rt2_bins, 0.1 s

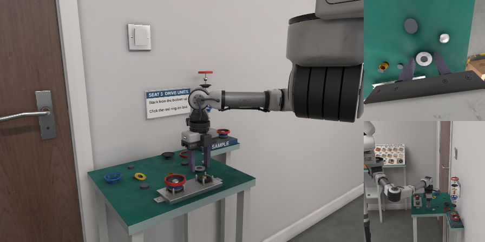R 639 -154 20, 0 0 -100, -22 -97 0, 49. Base. Camera 121 467 354, 67 -70 -22, -73 -69 -2

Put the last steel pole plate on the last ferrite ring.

0 128 128 128 128 128 128 141 128 128 128
